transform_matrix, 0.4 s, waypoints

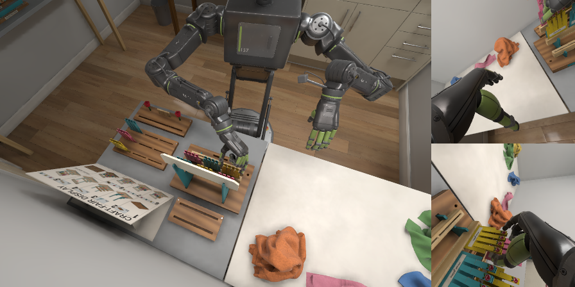R 609 -9 199, 63 -12 -76, 18 98 -1, 41, tips 15 9 124, 15 85 126, 7 43 73, -10 40 62, -22 39 58. L 435 251 235, 0 0 -100, -100 0 0, 96, tips 15 12 123, 21 -106 124, 4 -106 125, -13 -107 122, -28 -104 102. Base. Camera 870 13 876, -45 -13 -88, -21 98 -3
right matrix: -0.753 0.178 0.634 0.609 0.133 0.984 -0.119 -0.009 -0.645 -0.006 -0.764 0.199; gripper: 0.041; thumb: 0.015 0.009 0.124; index: 0.015 0.085 0.126; middle: 0.007 0.043 0.073; ring: -0.010 0.040 0.062; little: -0.022 0.039 0.058
left matrix: 0.000 -1.000 -0.002 0.435 -1.000 0.000 -0.001 0.251 0.001 0.002 -1.000 0.235; gripper: 0.096; thumb: 0.015 0.012 0.123; index: 0.021 -0.106 0.124; middle: 0.004 -0.106 0.125; ring: -0.013 -0.107 0.122; little: -0.028 -0.104 0.102
base: 0.000 0.000 0.000

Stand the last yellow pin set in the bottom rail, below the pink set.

right matrix: -0.753 0.178 0.634 0.609 0.133 0.984 -0.119 -0.009 -0.645 -0.006 -0.764 0.211; gripper: 0.040; middle: 0.007 0.043 0.074; ring: -0.010 0.040 0.065; little: -0.022 0.039 0.059
left matrix: 0.000 -1.000 -0.002 0.435 -1.000 0.000 0.001 0.251 -0.001 0.002 -1.000 0.235
